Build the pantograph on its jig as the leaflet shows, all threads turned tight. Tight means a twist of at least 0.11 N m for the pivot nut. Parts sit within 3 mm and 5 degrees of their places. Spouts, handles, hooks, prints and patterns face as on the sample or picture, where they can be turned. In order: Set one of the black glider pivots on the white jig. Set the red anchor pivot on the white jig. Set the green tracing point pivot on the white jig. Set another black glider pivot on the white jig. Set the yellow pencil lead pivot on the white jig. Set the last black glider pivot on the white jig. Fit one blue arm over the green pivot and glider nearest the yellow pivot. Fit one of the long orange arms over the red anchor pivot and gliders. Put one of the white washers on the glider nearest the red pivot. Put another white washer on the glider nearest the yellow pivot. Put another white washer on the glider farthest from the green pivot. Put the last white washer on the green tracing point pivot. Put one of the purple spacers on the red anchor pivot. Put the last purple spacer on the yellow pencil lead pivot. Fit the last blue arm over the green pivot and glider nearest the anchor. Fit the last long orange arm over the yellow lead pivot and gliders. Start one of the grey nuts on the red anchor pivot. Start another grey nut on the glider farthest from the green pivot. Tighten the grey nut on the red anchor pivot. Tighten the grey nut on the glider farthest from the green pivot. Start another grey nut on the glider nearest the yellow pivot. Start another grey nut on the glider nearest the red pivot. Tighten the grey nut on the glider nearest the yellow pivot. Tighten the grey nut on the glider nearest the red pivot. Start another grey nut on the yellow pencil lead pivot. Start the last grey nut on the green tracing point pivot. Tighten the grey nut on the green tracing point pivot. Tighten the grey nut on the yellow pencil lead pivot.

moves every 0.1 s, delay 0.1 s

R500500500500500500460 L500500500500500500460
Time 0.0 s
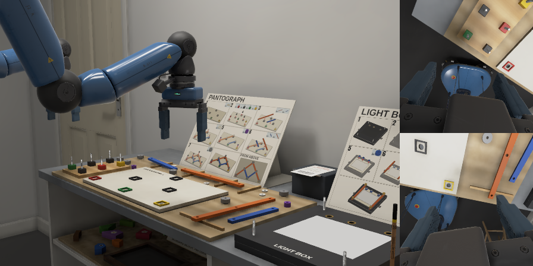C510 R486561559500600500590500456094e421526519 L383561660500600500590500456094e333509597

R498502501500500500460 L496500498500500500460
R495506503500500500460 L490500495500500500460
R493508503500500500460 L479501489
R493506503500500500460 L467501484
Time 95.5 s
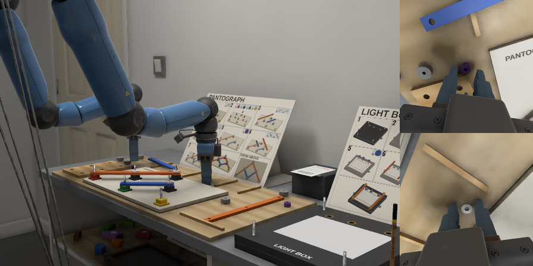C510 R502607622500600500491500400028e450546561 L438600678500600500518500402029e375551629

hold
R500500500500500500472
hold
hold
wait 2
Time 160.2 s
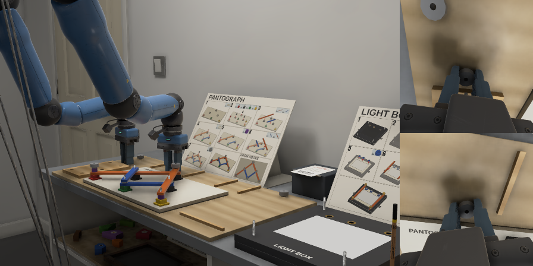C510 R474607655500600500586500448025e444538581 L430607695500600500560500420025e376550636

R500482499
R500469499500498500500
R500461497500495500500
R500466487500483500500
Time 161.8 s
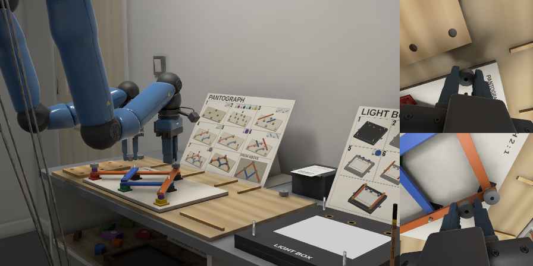C510 R474588614500600500526500597025e435553549 L438596662500600500597500526025e370553623

R501500466501453499500 L512491457500452500500
R501501469500457499500 L512490457499453500500
R501504474499464500500 L511491459499455499500
R501506482499476500500 L510494464500460499500
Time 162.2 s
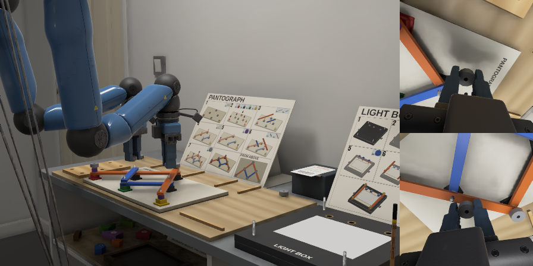C510 R474589600501600501459499591025e429555538 L442592643500600500556500583025e369554618

R500507491499487500500 L508497471500466500500
R500504497 L506500481499477500500
R500501499500498500500 L503503489499487500500
R500500500 L501503495
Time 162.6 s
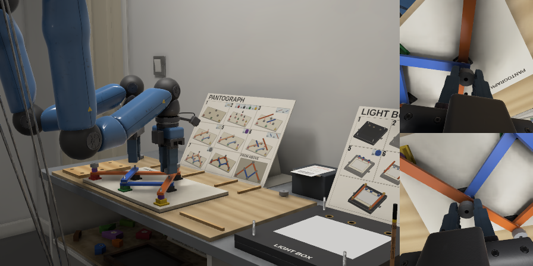C510 R474591594500600500438500579025e427555535 L445591630500600500510500599025e370554616

L500501499
hold
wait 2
R500501500 L500501500
R500503501500501500500 L500503500500499500500
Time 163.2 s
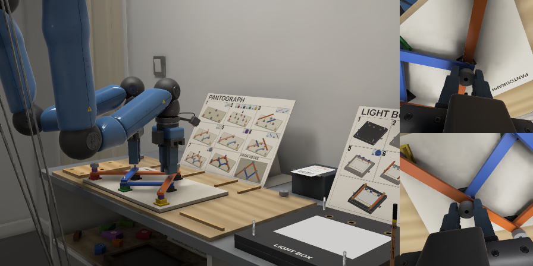C510 R474591594500600500438500578025e426555534 L445591629500600500506500600025e369554616

R500504501 L500504500
R500504500 L500504500
R500505500 L499505500
R500505500 L499506500
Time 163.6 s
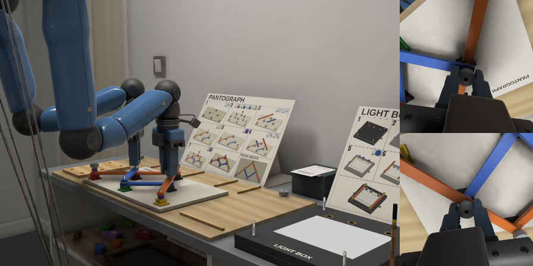C510 R474593595500600500438500579025e426555534 L445593629500600500505500600025e369554616

R500503500 L500504500
hold
hold
R500501500500525500500 L500501500500525500500
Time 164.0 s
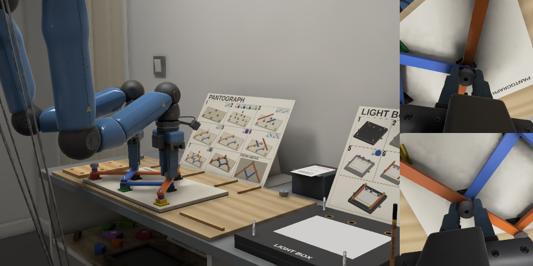C510 R474594595500600500438500579025e426555534 L445594629500600500505500600025e369554616

R500501500500550501500 L500501501500550500500
R500501499500558501500 L500501501500559500500
R500501499500559500500 L500501500500560500500
R500501500499560500500 L500501500500560500500
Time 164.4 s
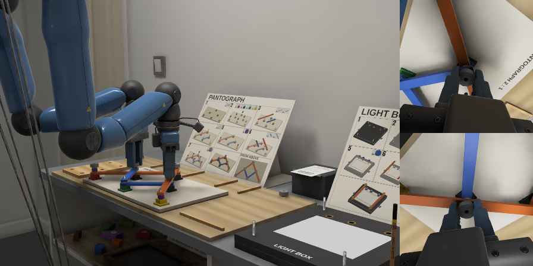C510 R474594595500600500492500600025e426555534 L445594629500600500560500580025e369554616

R500501500499560500500 L500501500500560500500
R500501500500560500500 L500501500500560500500
R500501499500560500500 L500501500500560500500
R500501499500560500500 L500501500500560500500
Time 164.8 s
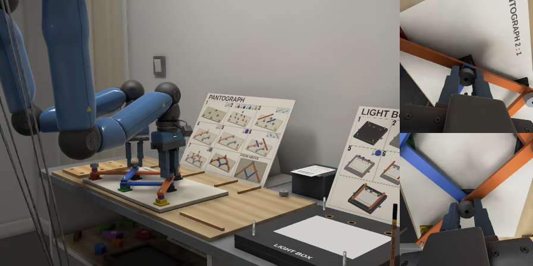C510 R474594595500600500573500569025e426555534 L445594629500600500600500504025e369554616

R500501500500560500500 L500501500500560500500
R500501500500560500500 L500501500500560500500
R500501500500560500500 L500501500500560500500
R499501500500560500500 L500501500500560500500
